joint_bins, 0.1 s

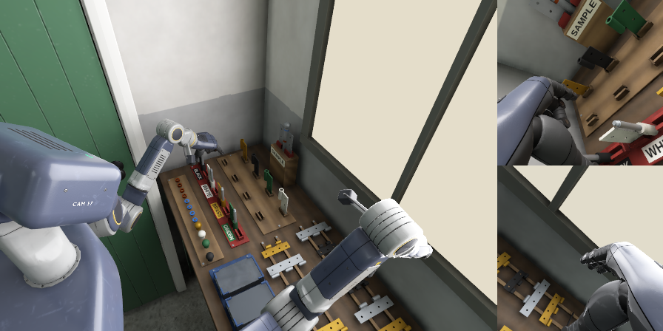R joints -10 68 15 87 -15 -115 -11, 582 -198 1170, 0 0 -100, 100 0 0, 96, tips 15 -12 123, 21 106 124, 4 106 125, -13 107 122, -28 104 102. L joints 69 44 -37 93 36 -82 -33, 497 500 1010, 11 30 -95, -99 14 -7, 72, tips 15 12 123, 16 -105 124, 6 -44 74, -10 -40 66, -21 -39 60. Torso joints 620. Base. Camera 134 -327 1749, 42 63 -66, 83 -55 0

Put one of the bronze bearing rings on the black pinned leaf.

128 128 128 128 128 128 128 255 128 128 128 128 128 128 128 128 128 128 128 128 128 128 128 130 127 129 130 126 127 132 154 128 122 128 128 134 128 128 128 128 128 128 128 128 128 128 128 128 128 128
